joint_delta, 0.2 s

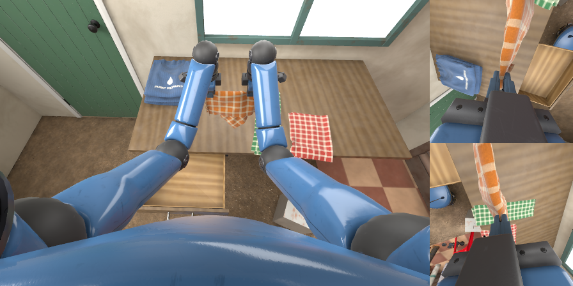R joints -11 36 89 -4 -111 -82, 649 -120 1132, 24 -1 -97, 97 2 24, 4. L joints -18 38 85 -3 -109 -72, 646 45 1127, 23 -2 -97, -97 -2 -23, 11. Torso joints 807. Base. Camera 96 2 1714, 47 2 -88, 4 -100 0

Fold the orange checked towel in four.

R491496506478496496498 L516483512543512504495 B500500500
